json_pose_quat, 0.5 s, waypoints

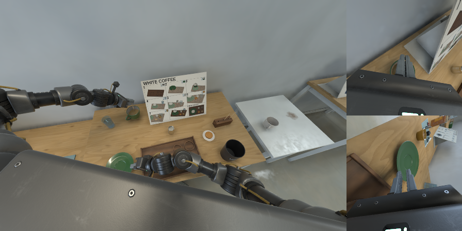R 213 241 919, -10 80 -59, -7 59 80, 12. L 577 386 1004, 63 -31 -71, -44 -90 0, 1. Base. Head 11 54. Camera 122 14 1566, 57 12 -81, 20 -98 0
{"right": {"position": [0.213, 0.241, 0.919], "rotation": [0.029, 0.055, -0.891, -0.449], "gripper": 0.012}, "left": {"position": [0.577, 0.386, 1.004], "rotation": [0.086, 0.900, -0.209, 0.372], "gripper": 0.001}, "base": [0.000, 0.000, 0.000], "head": [0.199, 0.949]}

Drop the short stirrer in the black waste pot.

{"right": {"position": [0.213, 0.240, 0.919]}, "left": {"position": [0.555, 0.388, 1.004], "gripper": 0.000}, "head": [0.181, 0.948]}
